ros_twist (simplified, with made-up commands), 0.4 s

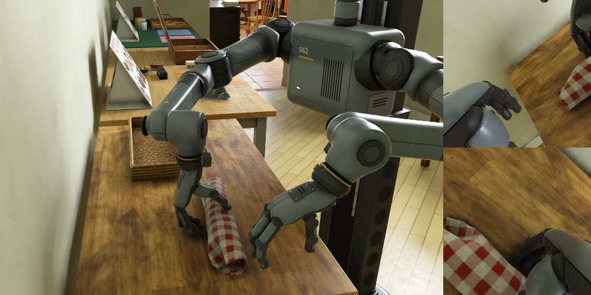R 559 121 41, -60 24 -76, 70 -29 -65, 67, tips 17 4 123, 27 88 125, 6 88 125, -16 88 121. L 570 376 122, 1 0 -100, -92 39 -1, 74, tips 17 -1 124, 28 -92 125, 6 -92 125, -17 -92 121. Base. Camera 1006 827 578, -51 -76 -40, -83 55 1

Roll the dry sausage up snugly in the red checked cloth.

right_twist: {linear: {x: 0.007, y: -0.003, z: 0.008}, angular: {x: -0.02, y: -0.03, z: 0.00}}
right_gripper: {position: 0.068}
right_thumb: {thumb_x: 0.000, thumb_y: 0.003, thumb_z: 0.000}
right_index: {index_x: 0.000, index_y: 0.000, index_z: 0.000}
right_middle: {middle_x: 0.000, middle_y: 0.000, middle_z: 0.000}
right_ring: {ring_x: 0.000, ring_y: 0.000, ring_z: 0.000}
left_twist: {linear: {x: 0.000, y: 0.000, z: 0.000}, angular: {x: 0.00, y: 0.00, z: 0.00}}
left_gripper: {position: 0.074}
left_thumb: {thumb_x: 0.000, thumb_y: 0.000, thumb_z: 0.000}
left_index: {index_x: 0.000, index_y: 0.000, index_z: 0.000}
left_middle: {middle_x: 0.000, middle_y: 0.000, middle_z: 0.000}
left_ring: {ring_x: 0.000, ring_y: 0.000, ring_z: 0.000}
cmd_vel: {linear: {x: 0.000, y: 0.000}, angular: {z: 0.000}}
